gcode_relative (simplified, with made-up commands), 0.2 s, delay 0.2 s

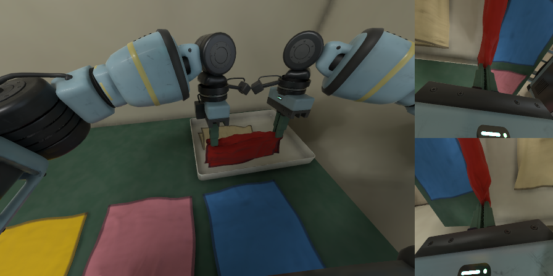R 506 -245 158, -19 0 -98, 98 8 -19, 3. L 488 -50 159, -20 -1 -98, -98 -9 20, 3. Base. Head -5 45. Camera 217 -7 443, 70 -6 -71, -9 -100 0

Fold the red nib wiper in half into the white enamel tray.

T1 G91 G1 X5.5 Y0.9 Z-7.7 A0.0 B0.0 C0.0 S0.0
T2 G91 G1 X5.5 Y0.2 Z-8.9 A0.2 B0.4 C0.0 S0.0
